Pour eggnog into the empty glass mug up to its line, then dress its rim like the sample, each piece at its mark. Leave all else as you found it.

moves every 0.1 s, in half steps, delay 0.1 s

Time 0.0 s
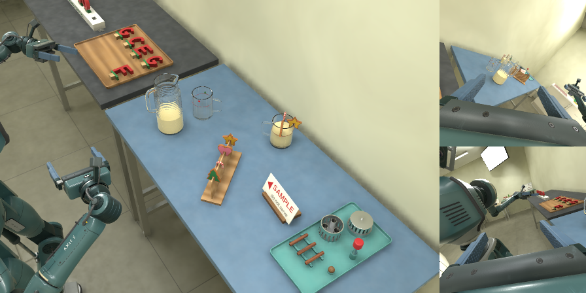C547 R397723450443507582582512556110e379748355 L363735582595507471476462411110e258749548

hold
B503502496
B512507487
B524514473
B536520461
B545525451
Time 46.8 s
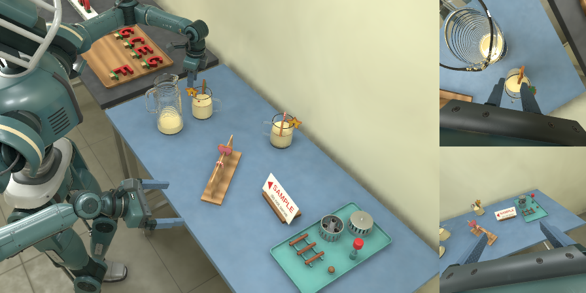C547 R469724411585542531534500406110e360693353 L473755565487599504530500595033e419705607

L532490397500502500500
L532490397500502500500
L533494395500502500500
L533498395
L532500397498504500500
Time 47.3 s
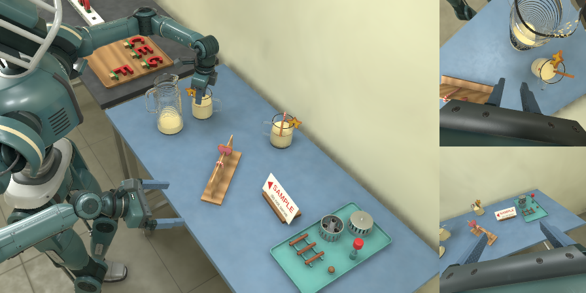C547 R469724411585542531534500406110e360693353 L481752537487599505532500595033e437706589

L532500397
L532502397
L533504395500502500500
L533508395
L532512399500502500500
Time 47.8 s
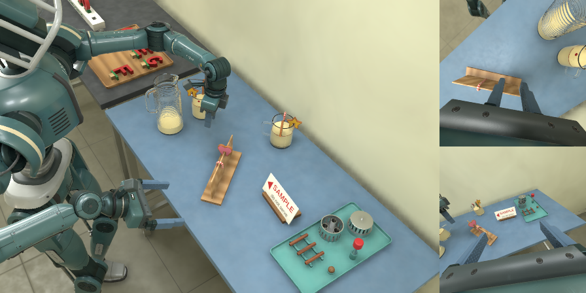C547 R469724411585542531534500406110e360693353 L489752509487599505534500594033e449706565

L529514408500502498500
L524514420499504498500
L518512443
L513508466
L506504485
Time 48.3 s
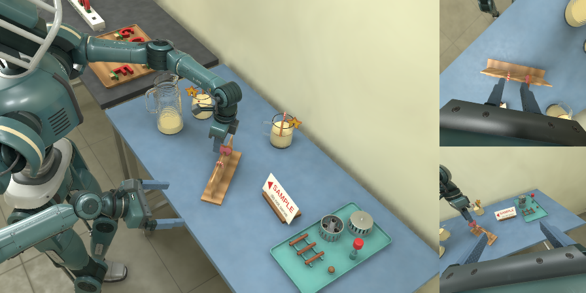C547 R469724411585542531534500406110e360693353 L495755486487599505536500593033e452705539

hold
hold
hold
hold
L500510500
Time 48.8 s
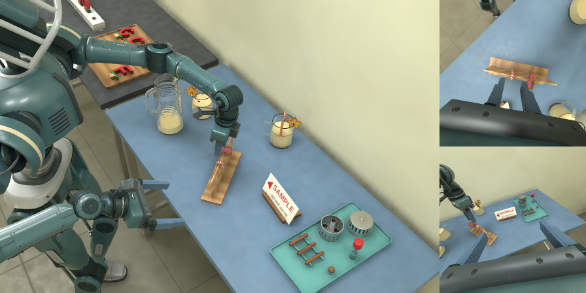C547 R469724411585542531535500406110e360693353 L496756484487599505536500593033e451705537

L500522500500498500500
L500538500
L500550498500498500500
L500550498
L500542500
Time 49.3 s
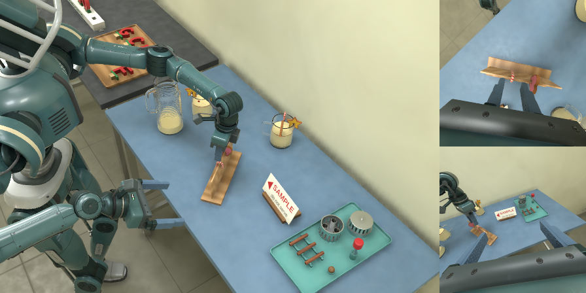C547 R469724411585542531534500406110e360693353 L496763484487599505535500594033e451709537

L500532500
L500522500
L500512500
hold
hold
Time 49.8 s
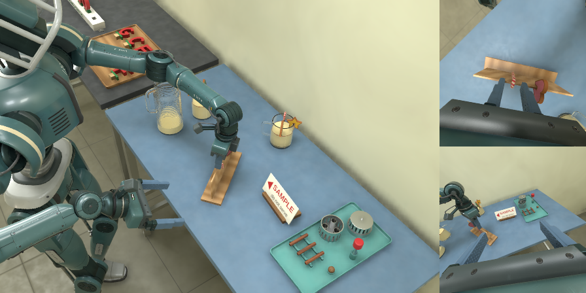C547 R469724411585542531534500406110e360693353 L496771484487599505535500594033e451712536

L500498500500500500467
hold
hold
hold
hold
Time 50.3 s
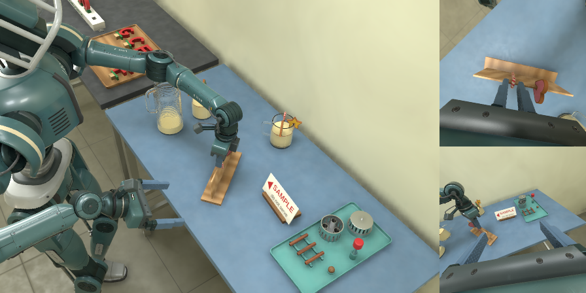C547 R469724411585542531534500406110e360693353 L496771484487599505535500594014e451712536

hold
hold
hold
L500488500
L500474500
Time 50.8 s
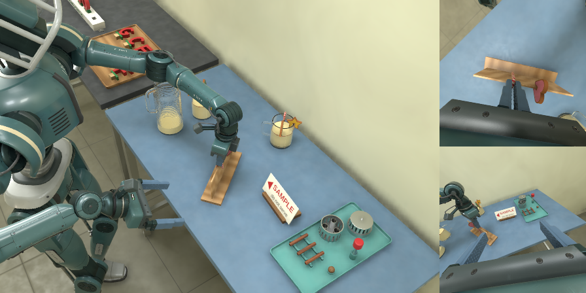C547 R469724411585542531535500406110e360693353 L496771484487599505535500594006e451712536

L500452500
L500436500
L500420500
L497416503501496502500
L493426521500486502500
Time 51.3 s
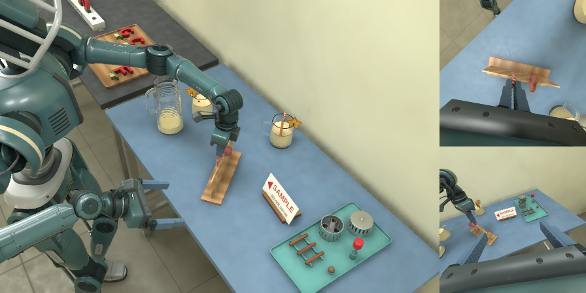C547 R469724411585542531535500406110e360693353 L496757484488599505535500594006e451705537

L489444543500476500500
L487464561500468500500
L485478566500464502500e492490581
L483486568500462502500e490486582
L483490568500460500500
